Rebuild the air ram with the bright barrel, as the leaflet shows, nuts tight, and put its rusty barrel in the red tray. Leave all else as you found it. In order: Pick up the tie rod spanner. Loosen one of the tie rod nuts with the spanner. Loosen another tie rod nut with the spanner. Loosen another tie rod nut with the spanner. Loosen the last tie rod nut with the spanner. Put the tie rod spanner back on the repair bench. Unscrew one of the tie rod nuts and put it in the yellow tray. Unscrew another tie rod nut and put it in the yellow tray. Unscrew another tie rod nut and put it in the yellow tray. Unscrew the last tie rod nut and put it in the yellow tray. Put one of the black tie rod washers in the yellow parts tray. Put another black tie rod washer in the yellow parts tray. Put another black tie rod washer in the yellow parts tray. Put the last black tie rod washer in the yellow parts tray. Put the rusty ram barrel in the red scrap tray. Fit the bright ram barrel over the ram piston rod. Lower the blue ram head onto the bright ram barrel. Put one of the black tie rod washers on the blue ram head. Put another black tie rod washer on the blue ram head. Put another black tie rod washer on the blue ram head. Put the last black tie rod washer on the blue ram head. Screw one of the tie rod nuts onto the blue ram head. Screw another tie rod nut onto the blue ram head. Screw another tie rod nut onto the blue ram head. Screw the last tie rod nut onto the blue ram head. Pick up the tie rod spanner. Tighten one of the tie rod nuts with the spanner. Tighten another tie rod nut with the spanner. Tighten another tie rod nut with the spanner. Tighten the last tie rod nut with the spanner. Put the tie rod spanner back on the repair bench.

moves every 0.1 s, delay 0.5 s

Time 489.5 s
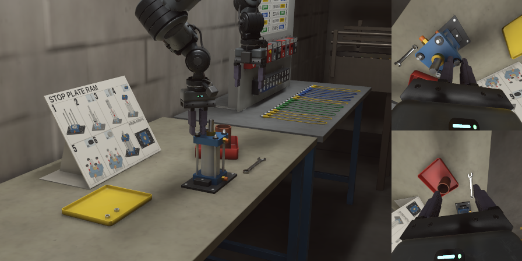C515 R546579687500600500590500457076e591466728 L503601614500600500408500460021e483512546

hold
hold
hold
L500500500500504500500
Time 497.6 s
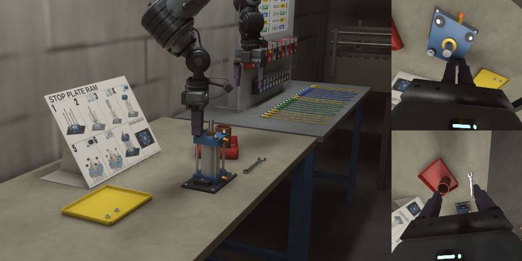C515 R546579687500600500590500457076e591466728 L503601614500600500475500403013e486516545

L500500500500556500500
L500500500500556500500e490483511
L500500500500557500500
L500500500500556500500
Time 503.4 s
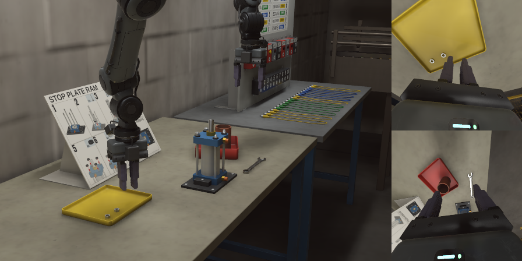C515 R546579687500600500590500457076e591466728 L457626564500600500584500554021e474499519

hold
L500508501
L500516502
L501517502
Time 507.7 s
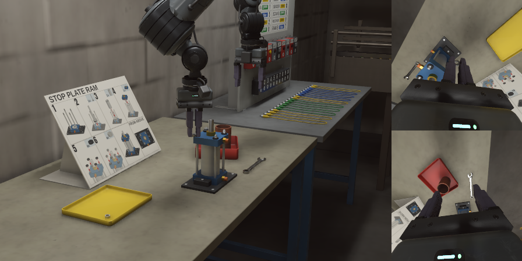C515 R546579687500600500590500457076e591466728 L502596597500600501402500478013e487517524

L505510503500489500500e497495508
L501510501500489500500e497495504
L500508500500481500500e499500499
L501505500501475500500e509513492
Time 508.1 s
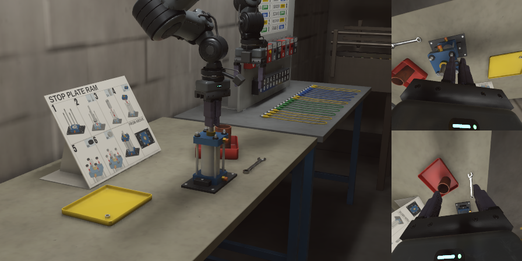C515 R546579687500600500590500457076e591466728 L514592606500600500429500429013e482511542

L500503500501483500500e511515490
hold
hold
hold
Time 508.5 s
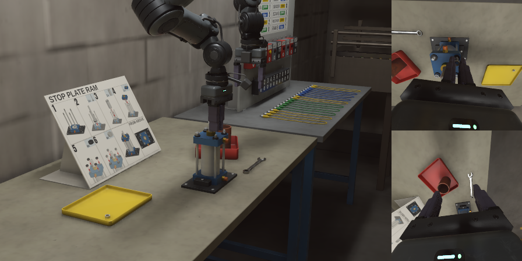C515 R546579687500600500590500457076e591466728 L516596607500600499445499416013e480509547

L501502500
L501505500
L501506500
L500505500
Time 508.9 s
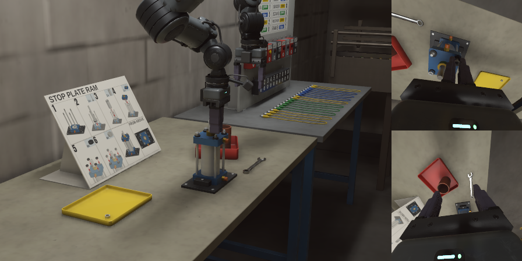C515 R546579687500600500590500457076e591466728 L516597607500600500463500407013e483513544

L500503500
hold
hold
L500501500500525500500
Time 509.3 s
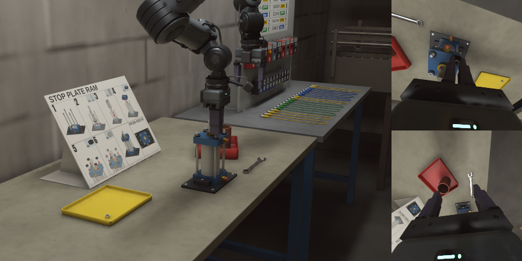C515 R546579687500600500590500457076e591466728 L517599607500600500463500407013e484513544

L500501500500550500500
L500501500499558500500
L500501500499558500500e489484512
L500501500500559500500
L500501500500559500500
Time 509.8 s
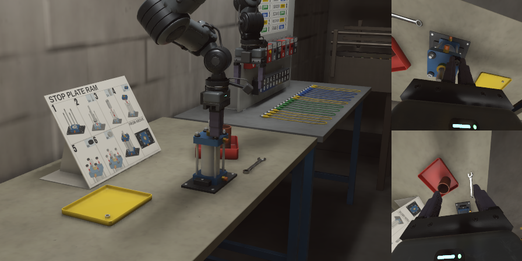C515 R546579687500600500590500457076e591466728 L516600607500600500463500407013e484514544

L500501500500558500500e491483513
L500501500500558500500
L500501501500559500500
L500501501500559500500e494481516
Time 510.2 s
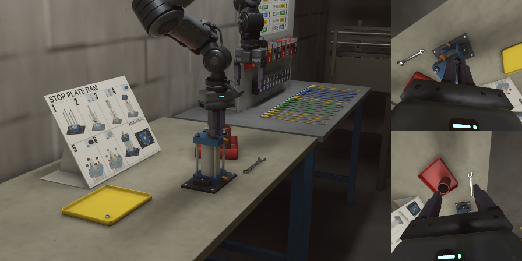C515 R546579687500600500590500457076e591466728 L516600607500600500407500464013e480508547

L500501501500559500500
L500501501500558500500
L500501501500558500500e497481518
L501501501501559500500
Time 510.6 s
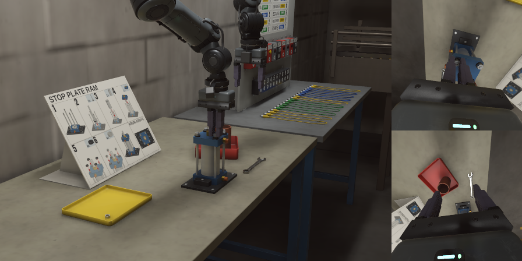C515 R546579687500600500590500457076e591466728 L516600607500600500414500550013e476501553

L501501501501558500500
L501501501500558500500e501478522
L501501500500559500500e502483518
L501501500500559500500e502491510
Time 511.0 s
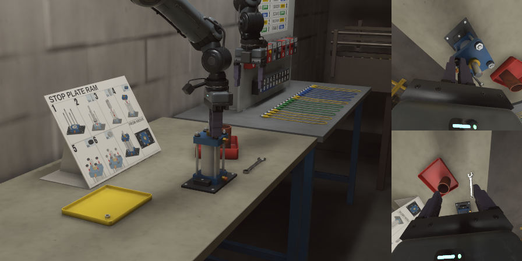C515 R546579687500600500590500457076e591466728 L516600607500600500486500599013e473492560

L501501500500558500500e501497504
L501501500500558500500e500502499
L501501500500559500500e500502499
L501501500500558500500e500500500
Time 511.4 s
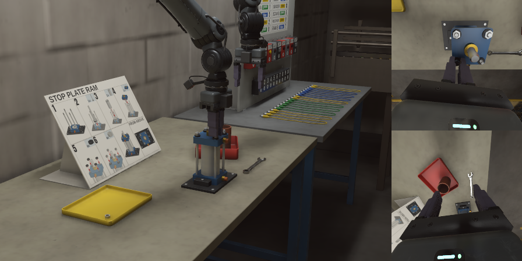C515 R546579687500600500590500457076e591466728 L516600608500600500569500573013e473483569

L501501500500558499500e500499501
L501501500500559499500e500500500
L501501500500559500500e499501498
L500501500500558500500e501498503
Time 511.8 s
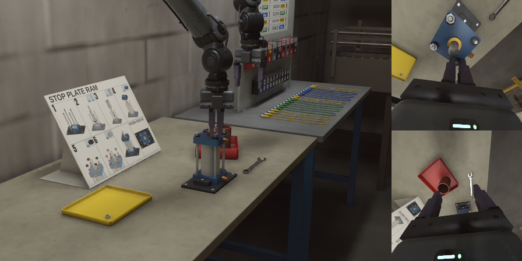C515 R546579687500600500590500457076e591466728 L516600608500600500600500491013e474481571

L500501500500558500500
L500501500500554500510
L500501500500533500508
L500500500500512500500
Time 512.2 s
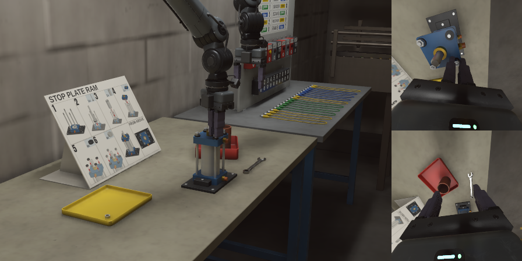C515 R546579687500600500590500457076e591466728 L516600608500600500555500417013e474481572

hold
hold
hold
hold
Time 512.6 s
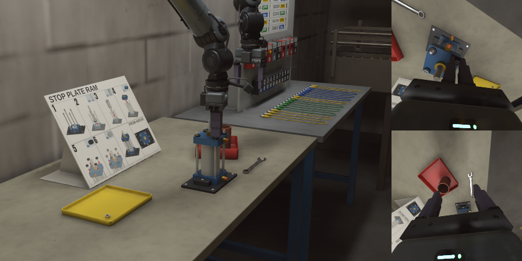C515 R546579687500600500590500457076e591466728 L517600607500600500472500404013e475476576

hold
L500500500500475500500
L500501500500450500500
L500501500500442500500e494531469
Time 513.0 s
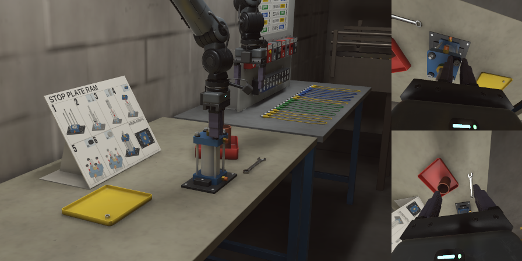C515 R546579687500600500590500457076e591466728 L517600607500600500462500408021e475475577

L500500500500441500500
L499500499500441500500
L499501501500442500500
L500501501500442500500
L501500500500442500500
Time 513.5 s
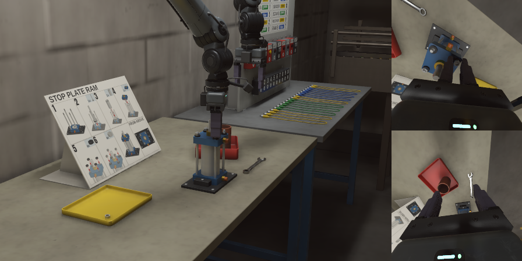C515 R546579687500600500590500457076e591466728 L516600607500600500499500400021e474479573

L501500500500442500500
L500500500500441501500
L500500500500442501500e505513491
L500501500500442500500
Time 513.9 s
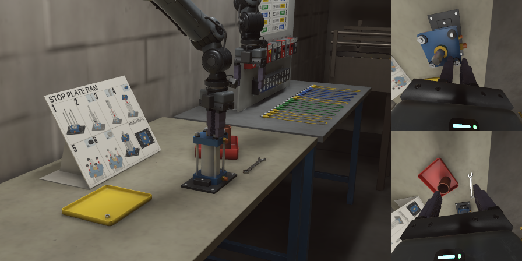C515 R546579687500600500590500457076e591466728 L516600607500600500578500437021e473491561

L500500501500441500500
L500500500500441500500
L500500500500442500500
L500500500500442500500
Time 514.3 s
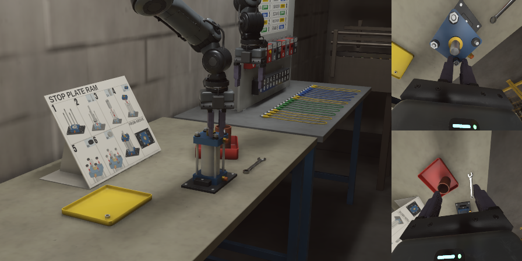C515 R546579687500600500590500457076e591466728 L516600607500600500598500521021e475499554

L500500500500442500500e507509494
L500501500499442500500e500500501
L499500501500441500500e500500501
L500500500500441500500e500501500
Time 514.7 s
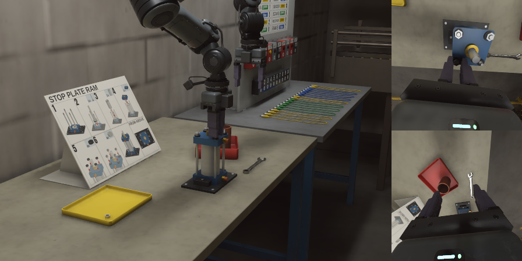C515 R546579687500600500590500457076e591466728 L516600608500600500544500590021e479506549

L501500499500442500500e499498502
L500500501500442500500e501500501
L500500501500442500500e501500501
L501500499499441500500e499499502
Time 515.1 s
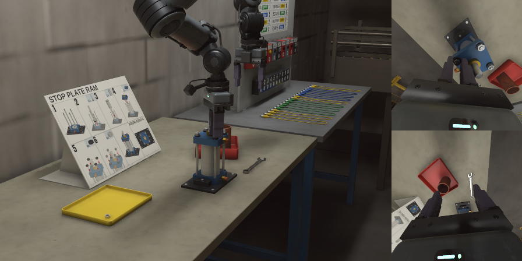C515 R546579687500600500590500457076e591466728 L516600607500600500458500591021e481510546

L500500500500441500500e501501500
L500500500500442500500
L500500499500442500500
L500500500500446500488e510512492
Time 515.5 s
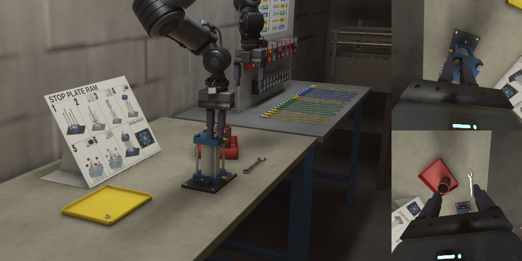C515 R546578687500600500590500457076e591466728 L516600608500600500403500524021e481510546

L500500500500466500500
hold
hold
hold
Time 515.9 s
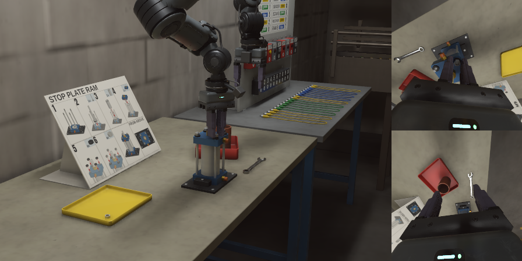C515 R546579687500600500590500457076e591466728 L516600608500600500421500439021e482511545

L500500500500500500500
L500500500500504500496
L500500500500525500500
L500500501500547500500e490488508
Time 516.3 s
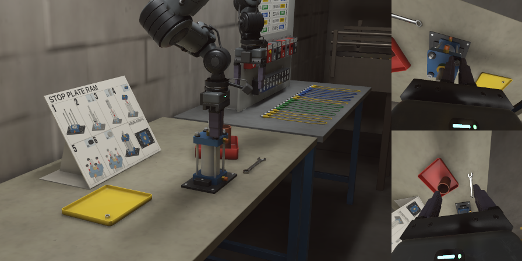C515 R546579687500600500590500457076e591466728 L516600607500600500463500407013e485515543

L500500501500557500500e482477516
L500500501500558500500e482475518
L500500501500558500500
L500500501500558500500e491482513
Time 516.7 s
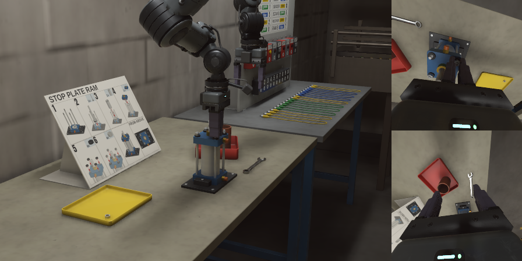C515 R546579687500600500590500457076e591466728 L516600607500600500456500410013e485515543

L500500501500558500500
L500500501500559500500
L501500501500559500500
L501500501501558500500
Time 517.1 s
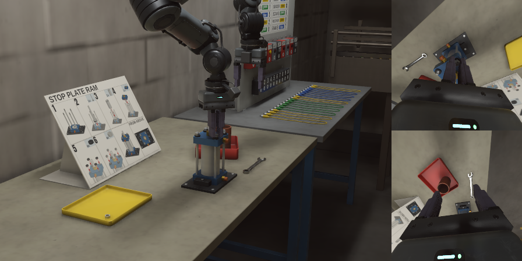C515 R546579687500600500590500457076e591466728 L516600607500600500403500475013e479507549

L501500501501558500500
L501500501500558500500
L501500500500559500500
L501500500500559500500e498479519
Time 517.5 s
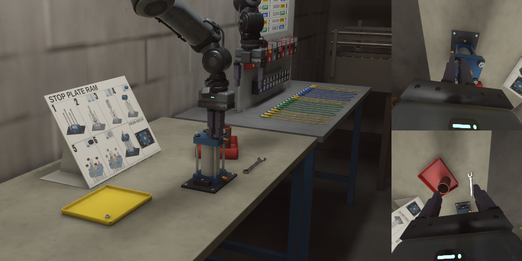C515 R546579687500600500590500457076e591466728 L516600607500600499420500560013e476499554

L501500500500558500500
L501500500500558499500
L501500500500559499500
L501500500500558500500e501491509
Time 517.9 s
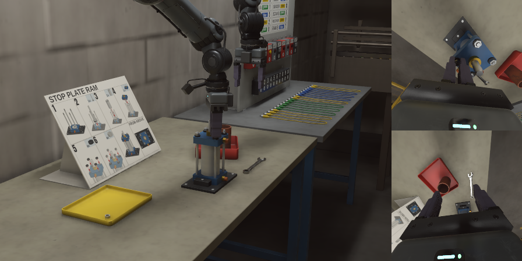C515 R546579687500600500590500457076e591466728 L516600607500600500497500600013e474492561

L500500500500558500500e500501500
L500500500500558500500e499503496
L500500500500559500500e500499500
L500500500500558500500e500498502
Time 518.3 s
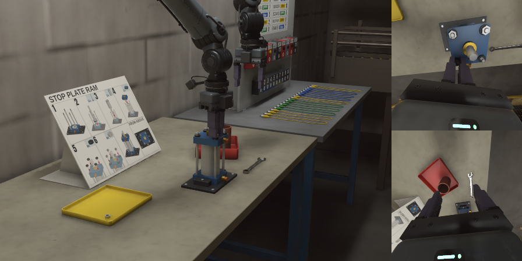C515 R546579687500600500590500457076e591466728 L516600608500600500577500564013e473483569

L500500500500558500500e500500500
L500500500500559500500e500501499
L500500500500559500500e501495505
L500500500500558500500
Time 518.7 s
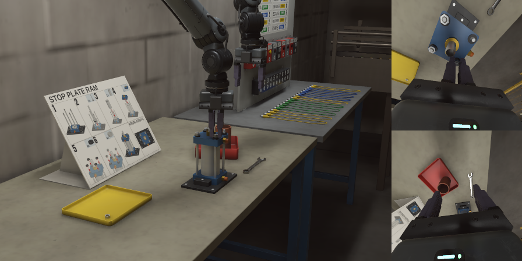C515 R546578687500600500590500457076e591466728 L516600608500600500598500480013e474482571

L500500500500558500500
L500500500500554500510
L500500500500534500508
hold
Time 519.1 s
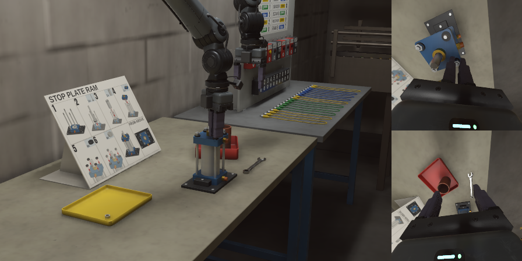C515 R546579687500600500590500457076e591466728 L516600607500600500545500411013e474481571

hold
hold
hold
hold
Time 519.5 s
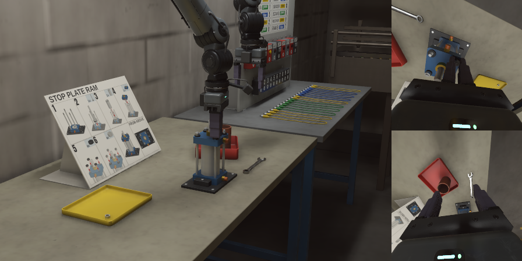C515 R546579687500600500590500457076e591466728 L516600607500600500466500406013e476474579

hold
L500500500499477500500
L500500501499454500500e491526473
L500501500500446500500e489538459
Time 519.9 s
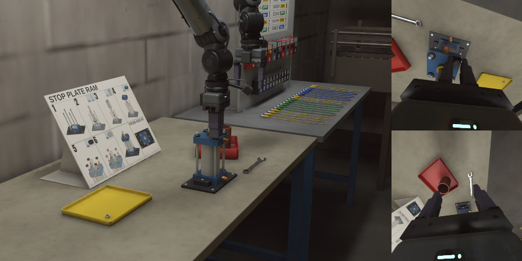C515 R546579687500600500590500457076e591466728 L516600607500600500462500407021e476473580

L499501498500445500500e494534464
L499500499500445501500
L500500501500446501500
L501501501500446500500
L500500500500446500500
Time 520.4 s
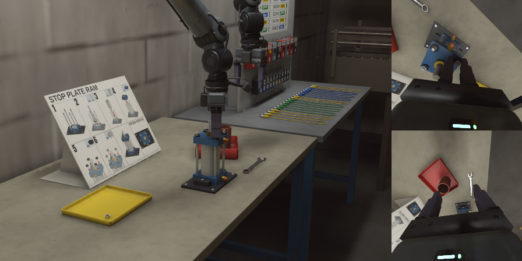C515 R546578687500600500590500457076e591466728 L516600608500600500506500400021e475478574

L500500500500445500500
L500500500500445501500
L500500500500446501500e505513490
L500500500500446500500
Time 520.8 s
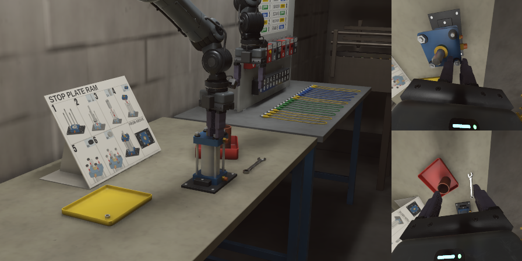C515 R546579687500600500590500457076e591466728 L516600608500600500579500438021e473491562

L500500501500446500500
L501501500500445501500
L501501500500445501500
L500500500500446500500
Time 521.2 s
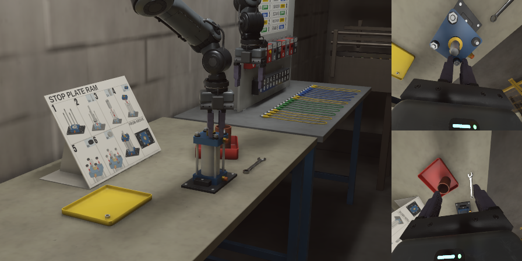C515 R546579687500600500590500457076e591466728 L516600607500600500598500518021e475499555

L500500500500446500500e504507495
L499500500500445500500e501502499
L499500501500445500500e501502499
L500500499500446500500e500499501
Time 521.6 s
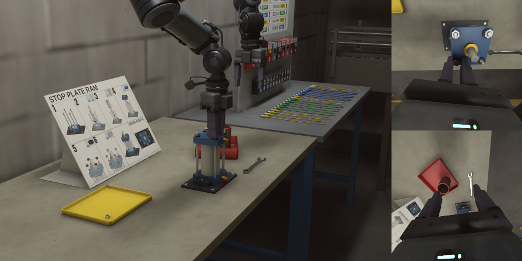C515 R546579687500600500590500457076e591466728 L516601607500600500553500585021e478505550

L501500499500446500500e500500501
L500500500500445500500e500500501
L500500500500445500500e500499502
L500500501500445500500e501501500
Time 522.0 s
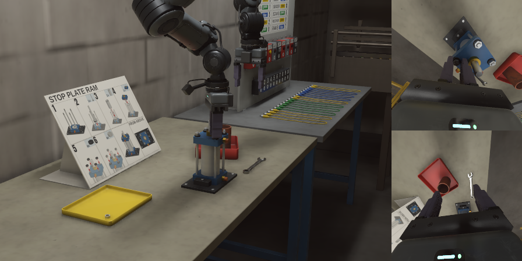C515 R546579687500600500590500457076e591466728 L516600608500600500472500596021e481509547

L500500500500445500500e500500501
L500500499500446500500e501500500
L500500500500446500500e501500500
L500500500500445500500
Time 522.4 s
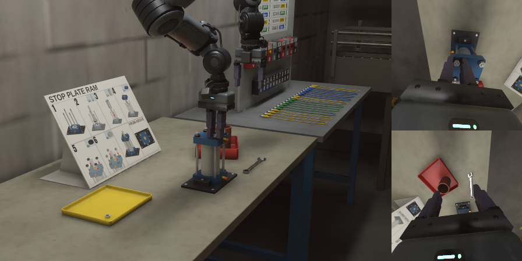C515 R546579687500600500590500457076e591466728 L516601607500600500410500543021e480509547

L500500500500445500500e508511494
L500500500500450500488
L500500500500469500500
L500500500500489500500
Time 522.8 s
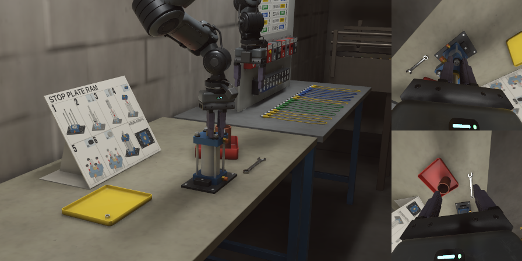C515 R546578687500600500590500457076e591466728 L516600607500600500407500462021e481509547

hold
hold
hold
L500500500500504500496
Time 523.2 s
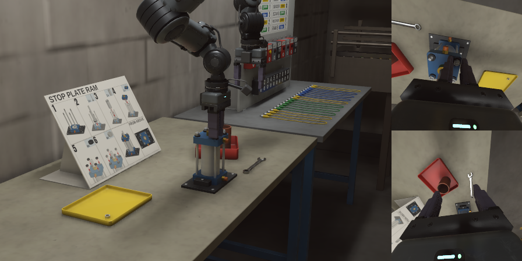C515 R546579687500600500590500457076e591466728 L516600608500600500460500408021e483513544

L500500500500525500500
L500500500500547500500
L500500500500557500500e489484512
L500500500500559500500
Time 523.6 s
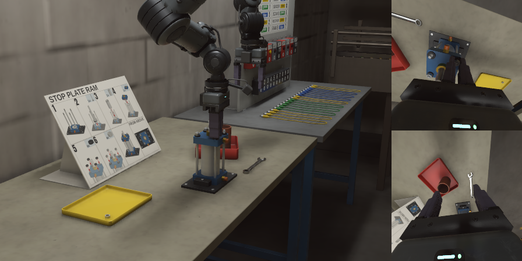C515 R546579687500600500590500457076e591466728 L516600607500600500464500407013e484514544

L500500500500558500500
L500500500500558500500e491483514
L500500500500558500500
L500500500500559500500
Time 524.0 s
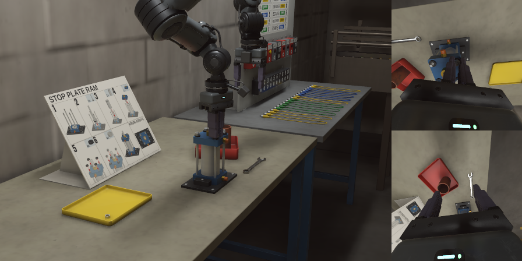C515 R546579687500600500590500457076e591466728 L516601607500600500424500435013e482511545

L500500500500559500500e493482516
L500500500500558500500
L500500500500558500500
L500500500500558500500e497480519
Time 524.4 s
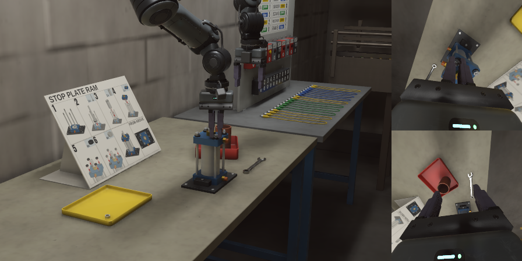C515 R546579687500600500590500457076e591466728 L516601607500600500402500519013e477504551

L500500501500558500500
L500500501500559500500
L500500501501559500500e500479520
L500500501501558500500
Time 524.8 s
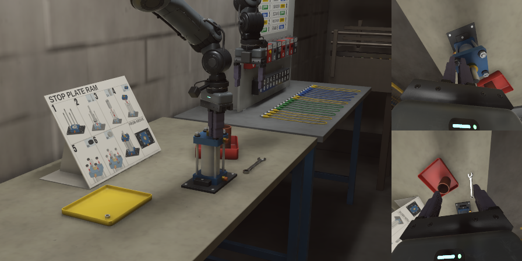C515 R546579687500600500590500457076e591466728 L516601607501600500453501588013e474496557

L500500501500558500500e502488513
L500500501500558500500e501497504
L500500501501558500500e500500500
L500500501501558500500e500498501
